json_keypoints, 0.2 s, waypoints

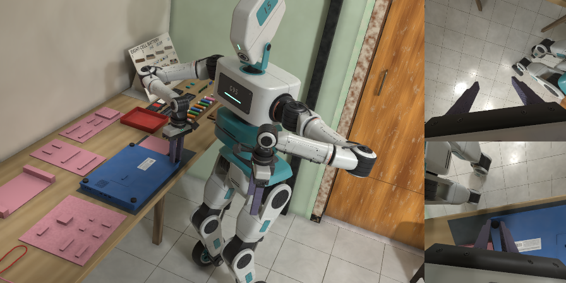R 295 -140 48, 0 0 -100, 98 20 -1, 25. L 304 355 175, 0 -1 -100, -57 -82 1, 94. Base. Camera 1185 1168 1094, -55 -66 -51, -81 58 12
{"right": {"points": [295.3, -139.3, 167.9, 272.6, -144.3, 48.0, 316.9, -135.4, 47.8]}, "left": {"points": [303.6, 356.6, 294.8, 271.4, 308.5, 175.2, 336.8, 402.0, 174.4]}, "base": [0.0, 0.0, 0.000]}

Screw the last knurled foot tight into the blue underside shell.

{"right": {"points": [295.3, -139.3, 168.0, 284.9, -141.8, 48.0, 304.5, -137.9, 47.9]}, "base": [0.0, 0.1, 0.000]}
